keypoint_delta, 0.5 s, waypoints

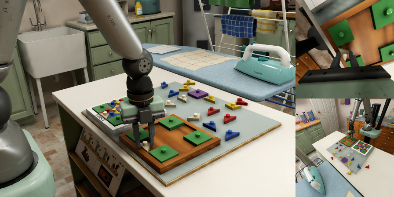R -38 423 687, 0 100 -1, 97 0 24, 28. Base. Camera 473, -3 40 92, 100 7 0

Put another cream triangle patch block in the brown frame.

R502485502499500502499500500 B500500500
